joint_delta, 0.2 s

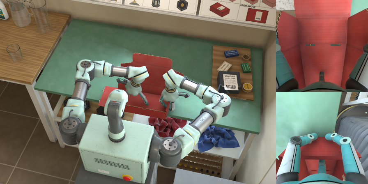R joints 84 35 -90 106 -130 108 65, 479 -151 29, 0 -1 -100, -88 47 0, 27, tips 0 -23 147, 17 10 146, -18 11 148. L joints 88 15 -97 95 -138 124 67, 476 88 29, -2 30 -95, 87 48 13, 142, tips 0 109 127, 95 -55 128, -95 -56 129. Torso joints 264. Base. Camera -619 -270 1553, 59 16 -79, 25 -97 -1

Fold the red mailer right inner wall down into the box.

R501501501500502502498498t500502500i500500500m500500500 L497493487489501503492500t500506494i501499499m504501503 B500500500
